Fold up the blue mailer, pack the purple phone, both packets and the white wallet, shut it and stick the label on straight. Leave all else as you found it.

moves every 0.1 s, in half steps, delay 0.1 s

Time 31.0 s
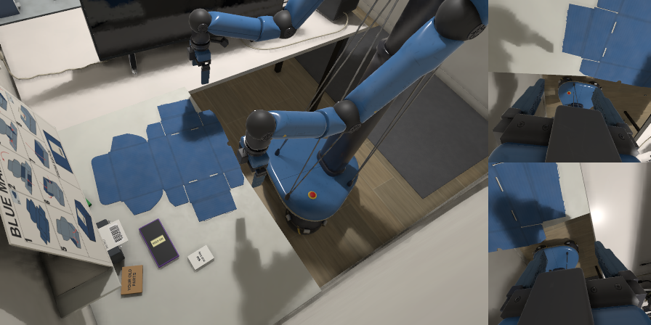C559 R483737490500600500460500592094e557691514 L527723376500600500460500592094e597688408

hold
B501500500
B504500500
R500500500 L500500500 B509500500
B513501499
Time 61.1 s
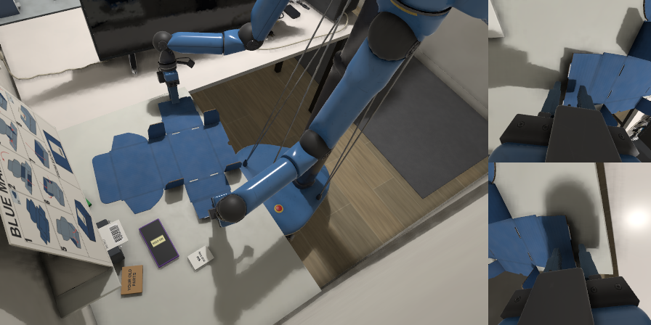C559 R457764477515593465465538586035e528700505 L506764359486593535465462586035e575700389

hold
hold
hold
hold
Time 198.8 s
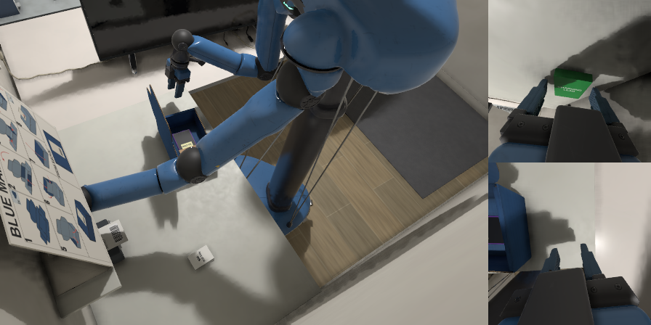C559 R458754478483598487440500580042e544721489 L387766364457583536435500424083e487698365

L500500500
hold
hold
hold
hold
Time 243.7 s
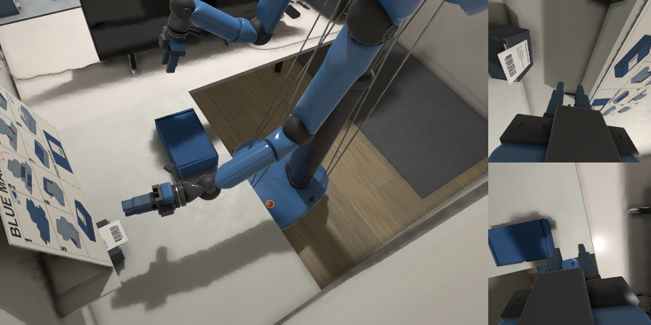C559 R456715471475596488455499589034e534695507 L441716337406500467500400500024e562696399

R500548500e502542501 L500550500e498542499
R500550500e502542501 L500550500e498542499
R500546500e502542501 L500544500e498540499
R500540500e500540500 L500540500e498540499
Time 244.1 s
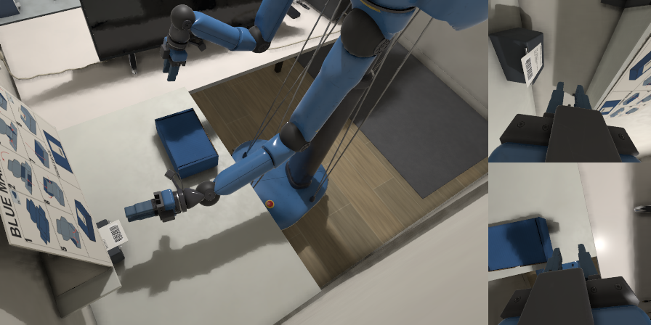C559 R455725471475596488455499589034e535704507 L441726337406500467500400500024e561704399

R502538501e498540499 L500538500e500540500
R502530501e495540497 L500532500e502542501
R500516500e492528497 L500516500e503532502
hold
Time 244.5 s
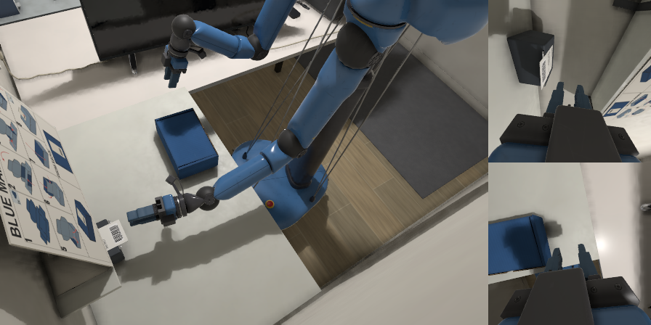C559 R456733471475596488455499589034e535713507 L441735337406500467500400500024e561714399

hold
L502500501
hold
L500502500
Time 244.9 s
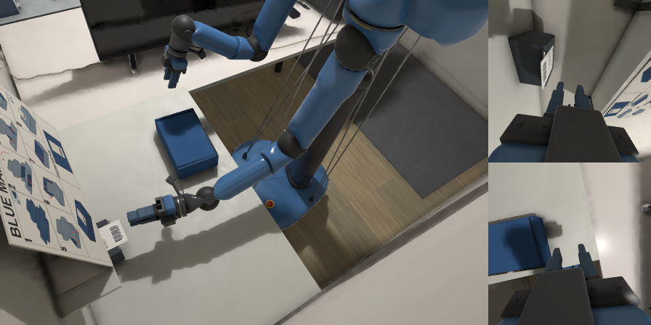C559 R455733471475596488455499589034e534715507 L441735337406500467500400500024e562715399

L494526498
L487560494
L481572489
L473560486
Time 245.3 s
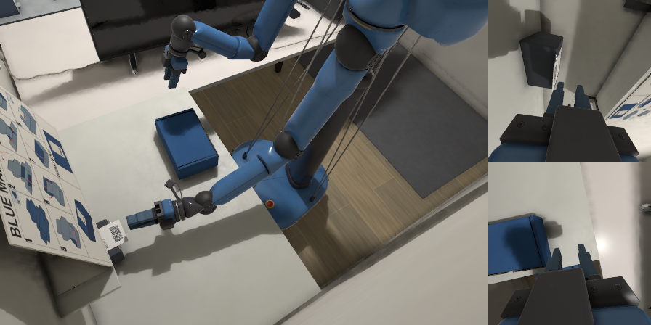C559 R456733471475596488455499589034e534715507 L439743336406500467500400500024e558714397

L469536486
L469514488
L478502492501500498500
hold
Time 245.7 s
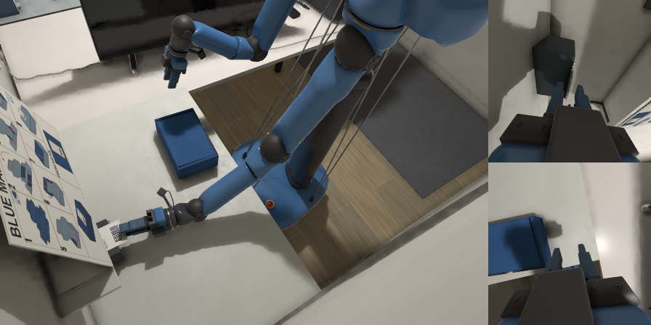C559 R455734471475596488455499589034e534715507 L433750333406499467500400500024e546708390

hold
L502500501500500500476
hold
hold
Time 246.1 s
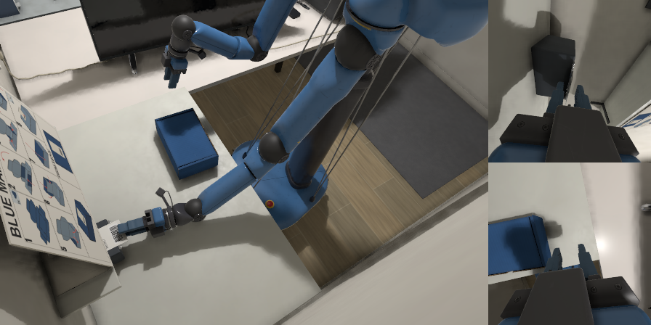C559 R456733471475596488455499589034e534715507 L432750333406500467500400500023e545707389

hold
hold
hold
L500470500
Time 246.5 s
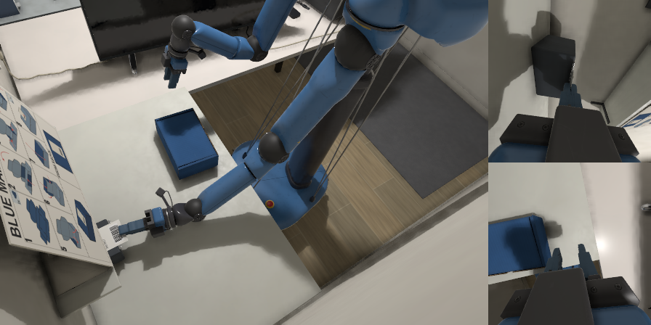C559 R455734471475596488455499589034e534715507 L432750333406500467500400500000e545707389

L501440503
L509424516495500507500
L519422532492500512500
L527438553
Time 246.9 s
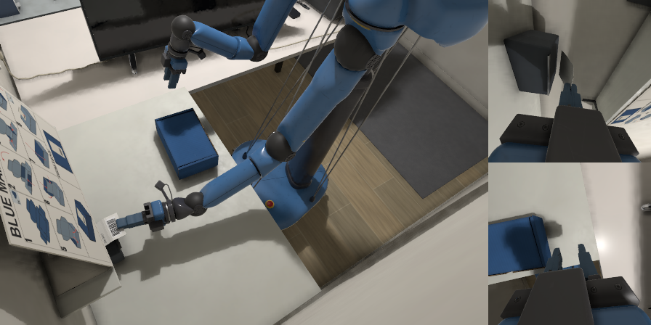C559 R455734471475596488455499589034e534715507 L433737335406497467503400502000e552711393

L535458573
L546480592503500495500
L551496606507498490500
L555502611508498488500
